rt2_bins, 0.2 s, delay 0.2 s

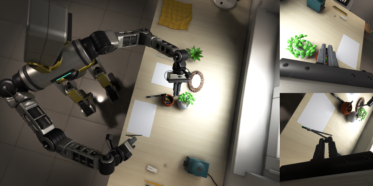R 528 123 943, -9 58 -81, -10 80 59, 12. L 434 451 909, 71 -43 -56, -45 -89 12, 5. Camera 481 195 1803, -17 9 -98, 50 86 0

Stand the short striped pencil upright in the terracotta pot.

0 128 128 128 128 128 128 254 128 126 112 128 128 128 241
